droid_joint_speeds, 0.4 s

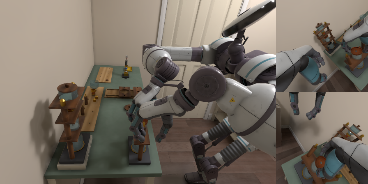R joints 117 11 -82 107 54 -84 68, 646 242 202, 1 0 -100, 89 46 0, 52, tips 21 21 153, 34 93 154, 9 95 154. L joints 94 84 -46 117 83 -72 20, 646 444 291, 1 1 -100, -97 22 -1, 32, tips 21 -32 153, 34 -84 154, 9 -85 155. Torso joints 382. Base. Camera 745 845 679, -10 -87 -49, -99 7 8

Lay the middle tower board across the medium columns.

[0.09, 0.02, 0.08, 0.01, 0.12, -0.06, -0.03, 0.46, 0.000, -0.013, 0.000, 0.000, 0.015, 0.000, 0.000, 0.012, 0.000, 0.28, -0.46, 0.10, 0.09, -0.21, -0.56, 0.48, 0.73, 0.000, 0.000, 0.000, 0.000, 0.000, 0.000, 0.000, 0.000, 0.000, 0.000, 0.000, 0.000, 0.000]
